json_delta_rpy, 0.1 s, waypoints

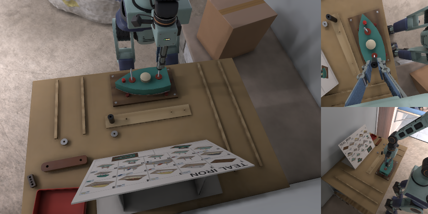R 323 -14 160, 0 1 -100, -100 0 0, 20. Base. Camera 795 -154 747, -43 16 -89, 20 98 7

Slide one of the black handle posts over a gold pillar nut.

{"arm": {"position": {"x": -0.2, "y": -0.1, "z": -34.2}, "rotation": {"roll": -0.7, "pitch": -0.3, "yaw": 0.1}, "grip": 0.08}, "base": {"forward": 0.3, "left": 0.0, "turn_left": 0.0}}
